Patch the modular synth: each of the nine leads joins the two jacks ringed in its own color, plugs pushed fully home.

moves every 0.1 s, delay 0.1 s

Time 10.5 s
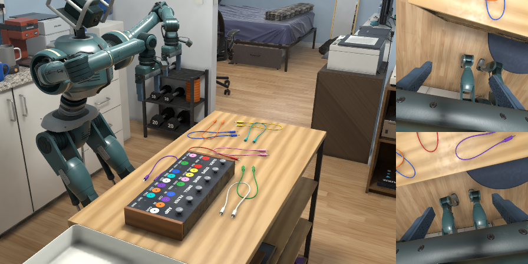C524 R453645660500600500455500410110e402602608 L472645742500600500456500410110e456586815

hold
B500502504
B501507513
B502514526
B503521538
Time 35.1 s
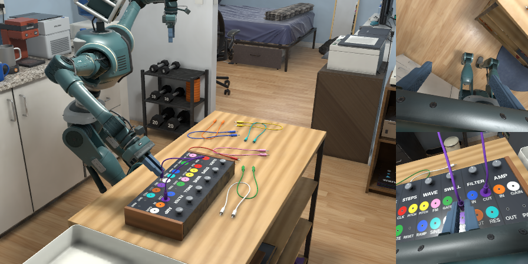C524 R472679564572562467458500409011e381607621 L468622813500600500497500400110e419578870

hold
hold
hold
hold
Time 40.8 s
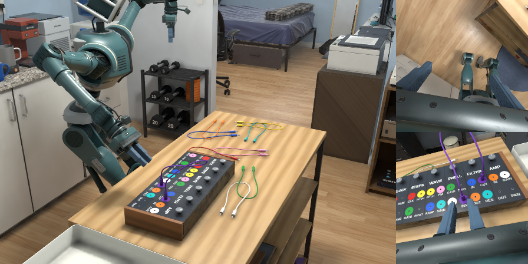C524 R460673572571562466458498409022e370598626 L468622813500600500497500400110e419578870

R500498500500500500506
R500484500
R500468500
R499454500
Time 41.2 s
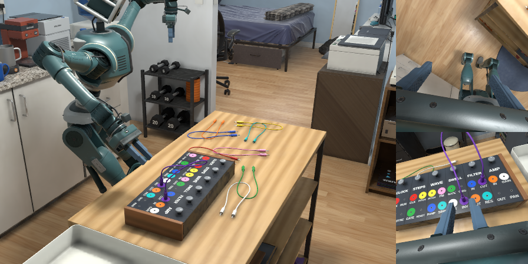C524 R460669572571562466458498409028e370596627 L468622813500600500497500400110e419578870

R500448500
R500446500e497472518
R500448500e497476517
R500458499e499482513
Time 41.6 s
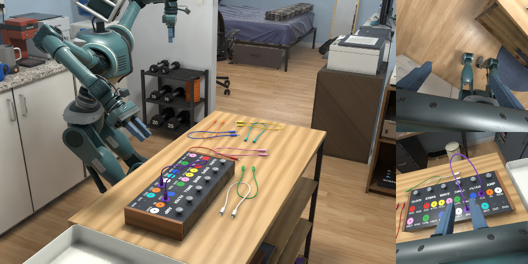C524 R460647572571562466458498409028e370583634 L468622813500600500497500400110e419578870

R500470499e500487509
R500485500e500494505
Re500498502
hold
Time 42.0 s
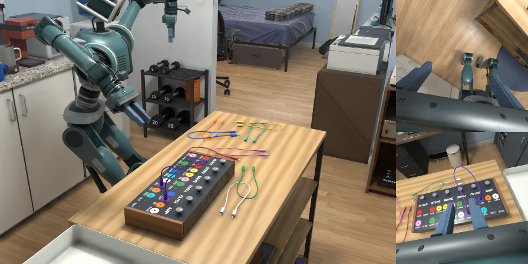C524 R460636572571562466458498409028e369577639 L468622813500600500497500400110e419578870

L500500500
hold
R500500500
hold
R501500500
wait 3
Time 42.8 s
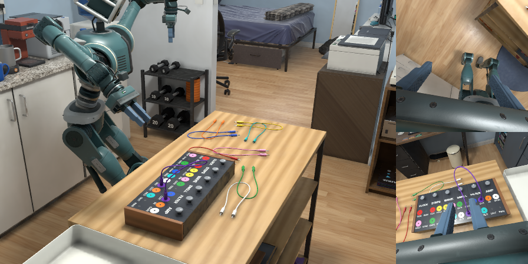C524 R460636572571562466458498409028e369577639 L468622813500600500497500400110e419578870

R500501500500500499500
R502501501501500498500
R507502502503501496500
R513503502505501494500
R518504503507502491500
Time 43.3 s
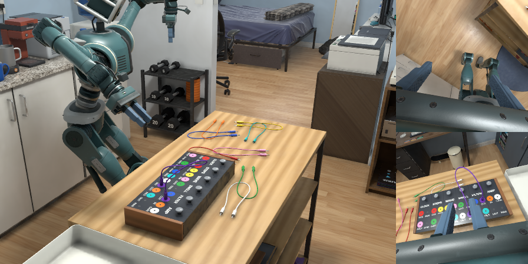C524 R461637572572560466457501410028e369578638 L468622813500600500497500400110e419578870

R523505505508503488500
R528505507510503486500
R533505509513504484500
R537504511516505483500
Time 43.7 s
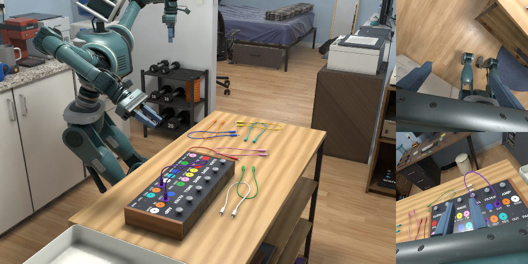C524 R471639574580552471456519412028e370586632 L468622813500600500497500400110e419578870

R541504514518505481500
R545502516520505480500
R548501519522506481500
R550499524525506482500
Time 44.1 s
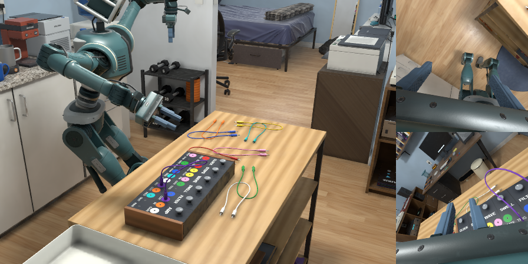C524 R488640580590535476459552425028e374599625 L468622813500600500497500400110e419578870

R553497530527505482500
R554495534528504483500
R556493541530502485500
R557490548532501488500
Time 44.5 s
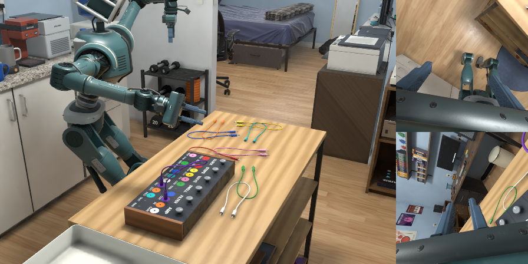C524 R510640592596520479473585455028e386615619 L468622813500600500497500400110e419578870

R555487556532499491500e546534501 Le500500500
R554483565532497493500e551528506
R555475578534494494500e555520510
R550478584533492498500
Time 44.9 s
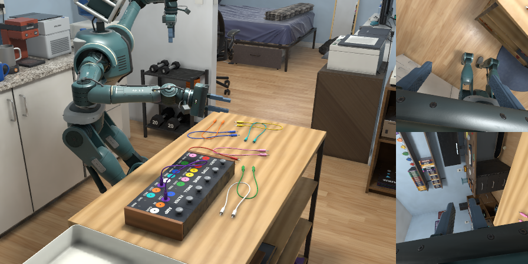C524 R533634614598513487486599499028e405629619 L468622813500600500497500400110e419578870

R540485579530493504500
R531504573529495514500
R523521572528496523500
R514529576525494528500
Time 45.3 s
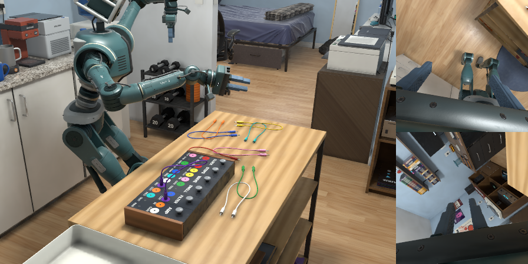C524 R552629648597522504478588542028e428634627 L468622813500600500497500400110e419578870

R503527582521491529500
R491521585517488529500
R482514582513486528500
R475508579511484526500
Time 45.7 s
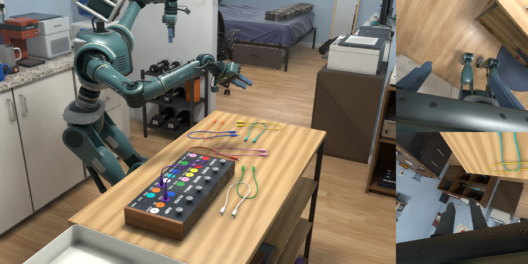C524 R554640682579555526442554561028e445635639 L468622813500600500497500400110e419578870

R470504572508484524500
R468500563505484521500
R468497553504485518500
R470496544503487515500
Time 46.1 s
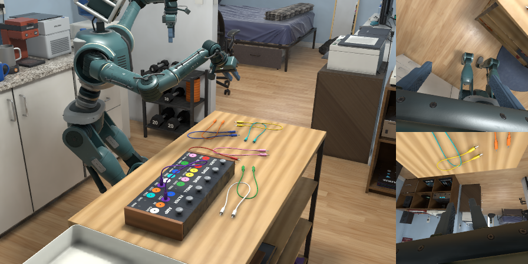C524 R542642713547573549416521549028e457633652 L468622813500600500497500400110e419578870

R474495534502489512500
R479495526501490509500
R485497517500493506500
R491498510500496503500
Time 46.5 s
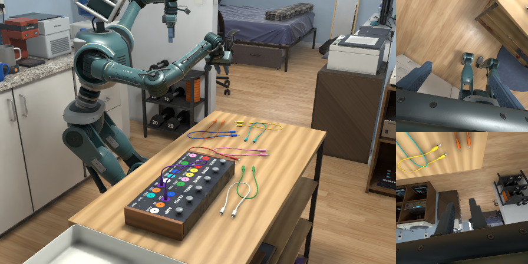C524 R531640729524578558406503534028e462631660 L468622813500600500497500400110e419578870

hold
hold
hold
hold
R500518500
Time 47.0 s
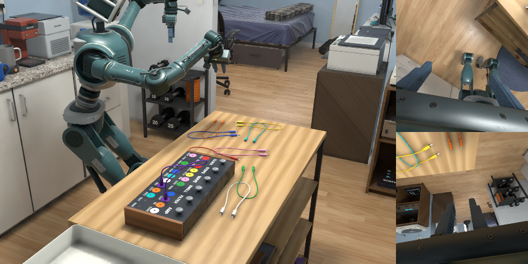C524 R528640731519579558405500531028e463630661 L468622813500600500497500400110e419578870

R500537500
R500552500500500501500e491525492
R501559500e490526493
R500563500
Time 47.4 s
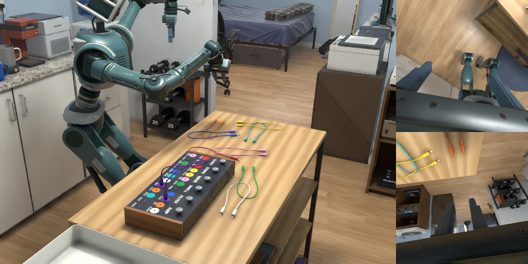C524 R528653731519579558405500531028e461637659 L468622813500600500497500400110e419578870

R500565500
R500561500
R501558500
R501546500
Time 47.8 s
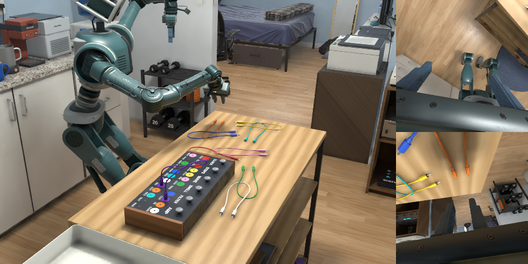C524 R528680731519579558405500531028e456649659 L468622813500600500497500400110e419578870

R500533500
R500517500
R500506500
hold
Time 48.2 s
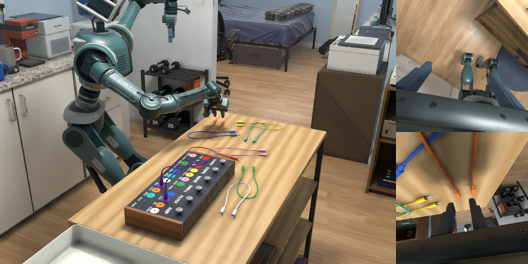C524 R528695731519579558405500531028e454656660 L468622813500600500497500400110e419578870

hold
R504505504501500500500
R508510509
R509514512500499500500
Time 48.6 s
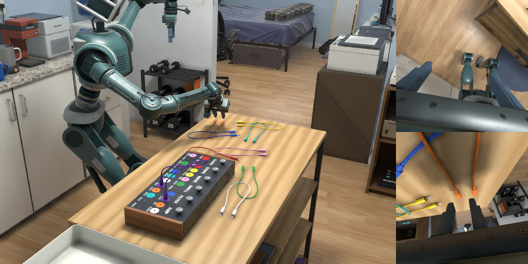C524 R530697732519579559405500531028e455656661 L468622813500600500497500400110e419578870

R509515511500499500500
R507515508
R504514505
R501511503
